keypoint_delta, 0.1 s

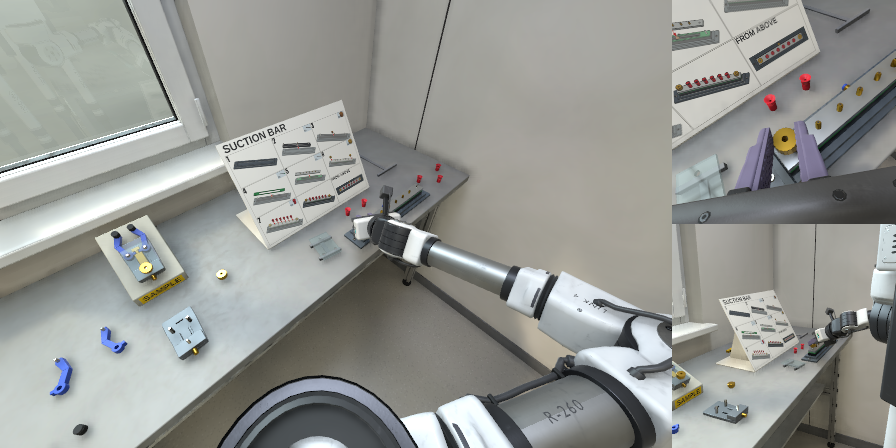R 80 523 532, -19 54 82, 97 0 23, 22. Base. Head -9 46. Camera 597, 0 72 70, 100 0 0

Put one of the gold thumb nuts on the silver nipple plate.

R501503500520499504478499495 B500500500
